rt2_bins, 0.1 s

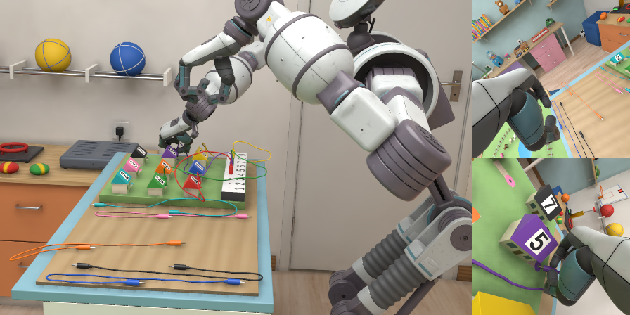R 727 -356 58, -8 -54 -84, 99 -14 0, 0, tips 25 44 133, 27 71 136, 9 56 80. L 519 449 406, 0 0 -100, -100 1 0, 8, tips 24 -39 133, 26 -79 135, 9 -54 93. Base. Camera 319 1790 688, 9 -96 -28, -99 -10 5

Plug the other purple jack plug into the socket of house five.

0 128 129 128 128 128 128 255 128 128 128 128 128 128 128 128 128 128 128 128 128 128 128 239 128 128 128 128 128 128 128 128 128 128 128 128
